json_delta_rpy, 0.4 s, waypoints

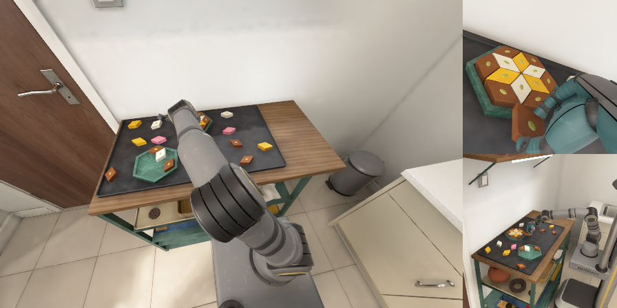R 531 211 74, 13 22 -97, 87 -49 1, 18, tips 13 17 104, 12 58 105, 6 37 57. Base. Camera 15 145 527, 62 -12 -77, -19 -98 0

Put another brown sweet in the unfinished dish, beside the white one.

{"arm": {"position": {"x": -60.4, "y": 95.9, "z": -5.0}, "rotation": {"roll": -0.1, "pitch": 0.2, "yaw": 1.7}, "grip": 0.04, "thumb": {"thumb_x": 0.3, "thumb_y": 6.1, "thumb_z": -0.9}, "index": {"index_x": 0.3, "index_y": -5.4, "index_z": -1.1}, "middle": {"middle_x": 0.0, "middle_y": 0.0, "middle_z": -0.1}}, "base": {"forward": -0.1, "left": 0.0, "turn_left": 0.0}}
